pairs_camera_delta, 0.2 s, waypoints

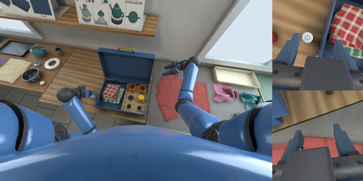R 242 -162 823, -63 12 77, 36 -83 42, 65. L -338 11 710, 5 -5 100, 100 8 -4, 73. Base. Head 0 63. Camera 783, 0 -45 -89

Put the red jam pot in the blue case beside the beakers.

R: position x=-23 y=-23 z=+12 rotation rx=+0.0 ry=+1.3 rz=+2.4 grip=-1 | L: position x=-44 y=+8 z=+0 rotation rx=-0.6 ry=-2.0 rz=-4.0 | base forward=+0 left=+0 turn_left=+0.0
